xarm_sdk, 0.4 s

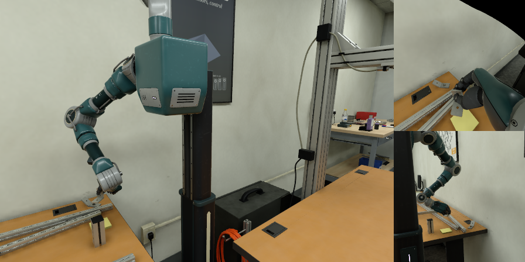R 204 -309 153, 39 -59 -71, -82 -58 4, 0, tips 15 38 124, 24 52 126, 7 53 125, -10 43 56, -22 42 51. Camera 397 642 591, -60 -78 -18, -80 60 1
arm.set_servo_cartesian([204.2, -309.3, 152.8, 177.1, -44.9, -52.7])
arm.set_gripper_position(0)
arm.move_thumb(15.1, 38.4, 124.1)
arm.move_index(24.2, 52.0, 125.6)
arm.move_middle(6.7, 53.4, 125.2)
arm.move_ring(-10.1, 43.2, 55.8)
arm.move_little(-21.8, 41.6, 51.1)

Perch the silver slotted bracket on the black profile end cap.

arm.set_servo_cartesian([208.5, -293.1, 149.4, 177.1, -44.0, -55.1])
arm.move_thumb(16.9, 50.6, 119.6)
arm.move_index(21.7, 45.5, 123.6)
arm.move_middle(6.0, 47.0, 122.4)
arm.move_ring(-10.2, 43.5, 55.6)
arm.move_little(-21.4, 41.6, 51.1)
